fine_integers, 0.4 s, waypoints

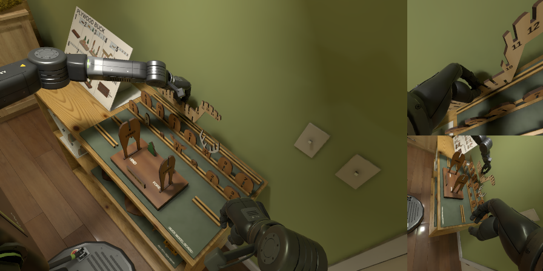R 376 -350 1156, 0 0 -100, 57 82 0, 14, tips 15 32 124, 24 62 125, 6 61 126, -10 40 66, -22 39 60. L 702 135 1001, 10 0 -99, -99 -1 -10, 1, tips 15 -38 124, 23 -53 125, 7 -54 125, -10 -42 57, -22 -42 51. Base. Camera 145 -382 1703, 54 36 -76, 68 -72 14
37601,-35007,115565,9402,29951,55,1422,1500,3222,12443,2354,6158,12536,607,6131,12553,-1009,4016,6603,-2158,3872,5961,70218,13514,100094,-21761,21587,-1122,58,1522,-3808,12417,2337,-5326,12513,700,-5407,12524,-978,-4173,5659,-2197,-4184,5141,0,0,0

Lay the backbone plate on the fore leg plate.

37604,-35015,115565,9405,29952,56,1429,1510,3200,12448,2352,6163,12534,605,6136,12550,-1016,4024,6549,-2134,3871,5965,64265,9028,106678,-21821,21650,-1055,0,1624,-5147,11941,2191,-4663,12241,585,-4811,12223,-1078,-4267,5564,-2136,-4106,5210,-8,-13,1
